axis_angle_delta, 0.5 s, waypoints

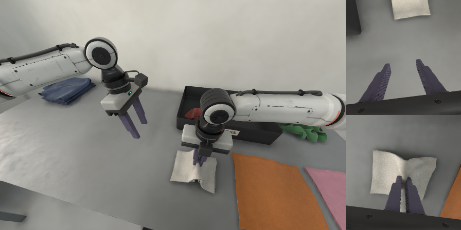R 353 -64 63, 0 0 -100, -12 -99 0, 10. L 425 160 143, -2 -15 -99, -99 12 0, 60. Base. Head 6 43. Camera 153 8 476, 73 7 -68, 10 -100 0

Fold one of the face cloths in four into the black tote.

right position: 0.8 -0.8 5.5; rotation: -0.41 -0.24 0.88 0.6; gripper: 0.5
left position: 0.0 0.0 0.0
base: 0.0 0.0 0.0
head: 0.1 0.0
